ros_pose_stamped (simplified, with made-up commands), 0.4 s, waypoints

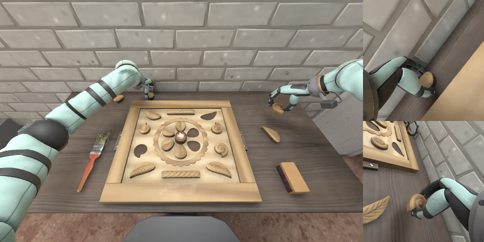R 540 -371 87, 0 0 -100, 77 64 0, 35, tips 13 10 104, 18 59 105, 3 58 105. L 686 156 19, 1 0 -100, -98 18 -1, 44, tips 13 -11 104, 18 -68 106, 3 -67 105. Base. Head 0 40. Camera 181 -1 452, 62 0 -79, 0 -100 0
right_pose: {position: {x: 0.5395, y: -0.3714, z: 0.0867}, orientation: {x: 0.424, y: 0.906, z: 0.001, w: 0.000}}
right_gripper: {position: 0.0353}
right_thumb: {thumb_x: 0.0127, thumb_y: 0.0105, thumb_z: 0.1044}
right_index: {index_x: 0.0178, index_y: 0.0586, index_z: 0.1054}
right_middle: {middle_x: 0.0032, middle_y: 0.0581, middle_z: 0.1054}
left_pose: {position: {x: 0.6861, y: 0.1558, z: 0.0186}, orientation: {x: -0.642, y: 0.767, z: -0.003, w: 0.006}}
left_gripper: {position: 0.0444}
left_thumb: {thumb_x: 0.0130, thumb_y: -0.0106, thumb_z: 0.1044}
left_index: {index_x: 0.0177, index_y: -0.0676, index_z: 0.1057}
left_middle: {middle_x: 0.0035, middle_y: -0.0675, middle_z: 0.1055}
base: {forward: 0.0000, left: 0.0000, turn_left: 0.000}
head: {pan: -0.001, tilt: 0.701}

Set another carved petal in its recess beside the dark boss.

right_pose: {position: {x: 0.5404, y: -0.3713, z: 0.0862}, orientation: {x: 0.424, y: 0.906, z: 0.000, w: 0.000}}
right_gripper: {position: 0.0205}
right_thumb: {thumb_x: 0.0126, thumb_y: 0.0255, thumb_z: 0.1025}
right_index: {index_x: 0.0176, index_y: 0.0498, index_z: 0.1033}
right_middle: {middle_x: 0.0036, middle_y: 0.0514, middle_z: 0.1034}
left_pose: {position: {x: 0.6881, y: 0.1561, z: 0.0170}, orientation: {x: -0.642, y: 0.767, z: 0.001, w: 0.001}}
left_gripper: {position: 0.0230}
left_thumb: {thumb_x: 0.0130, thumb_y: -0.0189, thumb_z: 0.1040}
left_index: {index_x: 0.0177, index_y: -0.0604, index_z: 0.1057}
left_middle: {middle_x: 0.0035, middle_y: -0.0611, middle_z: 0.1055}
